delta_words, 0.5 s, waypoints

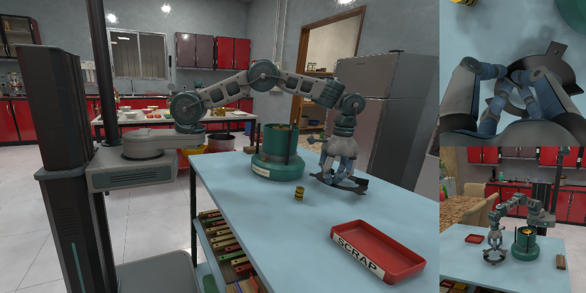R 409 314 669, -1 100 0, 82 1 58, 32, tips 0 -25 154, 9 0 157, 0 26 157, -8 0 157. Base. Camera 374, 1 29 96, 100 -2 0

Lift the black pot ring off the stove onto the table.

R down 7 tipright 1 close 15t500530483i453501452m500449457r545501454 B500500500
